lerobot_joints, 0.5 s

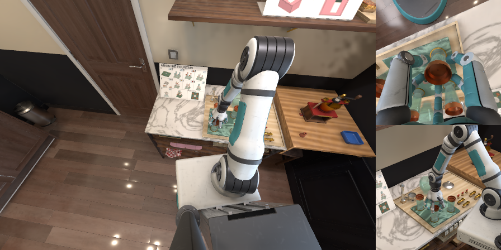R joints 14 34 123 0 23 -14, 473 -98 988, 0 0 -100, 100 0 0, 64, tips 0 -40 147, 37 -12 147, 23 32 147, -24 32 147, -38 -12 147. Torso joints 862. Base. Camera 9 178 1791, 50 -6 -86, -13 -99 0
{"j1.pos": 13.6, "j2.pos": 34.3, "j3.pos": 123.0, "j4.pos": 0.2, "j5.pos": 22.6, "j6.pos": -14.0, "grip.pos": 40, "thumb_x.pos": 0.0, "thumb_y.pos": -40.2, "thumb_z.pos": 146.6, "index_x.pos": 37.0, "index_y.pos": -12.0, "index_z.pos": 146.5, "middle_x.pos": 22.7, "middle_y.pos": 31.8, "middle_z.pos": 146.7, "ring_x.pos": -23.7, "ring_y.pos": 32.5, "ring_z.pos": 146.7, "little_x.pos": -38.2, "little_y.pos": -12.5, "little_z.pos": 146.8, "t1.pos": 861.7, "forward.pos": 0.0, "left.pos": 0.0, "turn_left.pos": 0.0}

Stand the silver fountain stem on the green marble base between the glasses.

{"j1.pos": 13.5, "j2.pos": 32.4, "j3.pos": 123.4, "j4.pos": 0.2, "j5.pos": 24.0, "j6.pos": -14.0, "grip.pos": 43, "thumb_x.pos": 0.0, "thumb_y.pos": -41.5, "thumb_z.pos": 146.5, "index_x.pos": 39.0, "index_y.pos": -13.0, "index_z.pos": 146.5, "middle_x.pos": 24.1, "middle_y.pos": 32.8, "middle_z.pos": 146.7, "ring_x.pos": -23.9, "ring_y.pos": 32.7, "ring_z.pos": 146.7, "little_x.pos": -39.3, "little_y.pos": -12.4, "little_z.pos": 146.8, "t1.pos": 861.8, "forward.pos": 0.0, "left.pos": 0.0, "turn_left.pos": 0.0}
